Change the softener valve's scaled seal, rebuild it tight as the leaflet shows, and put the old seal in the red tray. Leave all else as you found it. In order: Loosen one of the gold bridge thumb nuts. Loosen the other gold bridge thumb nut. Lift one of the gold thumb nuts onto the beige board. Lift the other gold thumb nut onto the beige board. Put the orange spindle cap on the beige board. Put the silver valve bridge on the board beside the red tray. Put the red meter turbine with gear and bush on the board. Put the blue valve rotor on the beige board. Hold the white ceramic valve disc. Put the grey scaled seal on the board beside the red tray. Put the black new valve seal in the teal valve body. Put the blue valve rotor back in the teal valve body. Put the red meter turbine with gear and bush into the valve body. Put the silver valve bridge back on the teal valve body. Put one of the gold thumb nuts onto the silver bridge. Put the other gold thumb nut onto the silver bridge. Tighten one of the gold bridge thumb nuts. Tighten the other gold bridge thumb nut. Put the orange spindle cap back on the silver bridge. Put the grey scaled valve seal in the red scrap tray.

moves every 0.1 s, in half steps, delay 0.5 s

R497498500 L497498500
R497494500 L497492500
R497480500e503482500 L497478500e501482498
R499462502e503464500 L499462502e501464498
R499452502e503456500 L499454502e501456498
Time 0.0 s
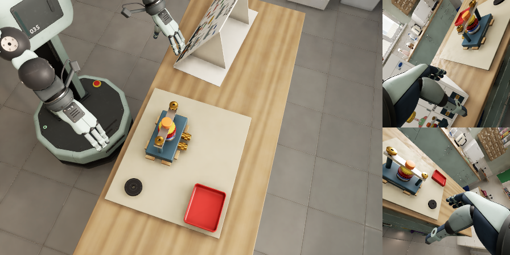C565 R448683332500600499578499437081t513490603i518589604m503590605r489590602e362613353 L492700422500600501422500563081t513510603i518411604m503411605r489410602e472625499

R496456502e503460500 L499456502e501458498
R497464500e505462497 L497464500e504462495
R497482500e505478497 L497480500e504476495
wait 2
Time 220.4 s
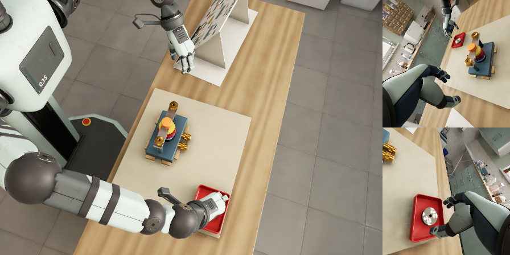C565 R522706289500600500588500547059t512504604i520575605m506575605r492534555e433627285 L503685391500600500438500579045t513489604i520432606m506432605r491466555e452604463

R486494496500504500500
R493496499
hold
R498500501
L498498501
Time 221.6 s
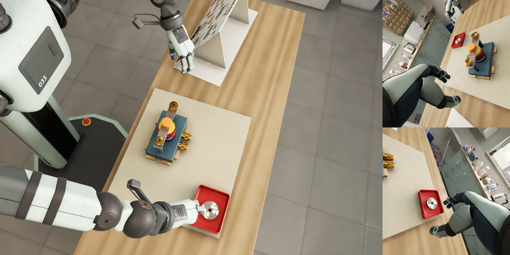C565 R508697283500600500596500529058t512504604i520575605m506575605r492534555e421617282 L503685391500600500438500579045t513489604i520432606m506432605r491466555e452604463

hold
hold
hold
hold
hold
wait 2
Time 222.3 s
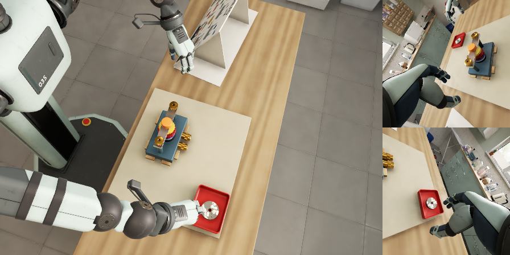C565 R508697282500600500596500529058t512504604i520575605m506575605r492534555e421617282 L503685391500600500438500579045t513489604i520432606m506432605r491466555e452604463

hold
hold
hold
hold
hold
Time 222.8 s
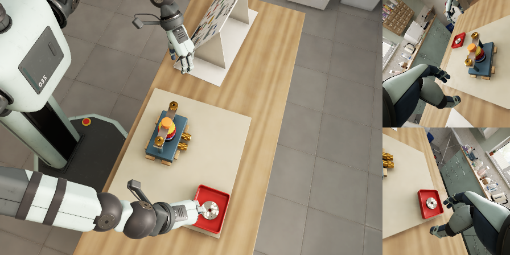C565 R508696282500600500596500529058t512504604i520575605m506575605r492534555e421617282 L503685391500600500438500579045t513489604i520432606m506432605r491466555e452604463

done
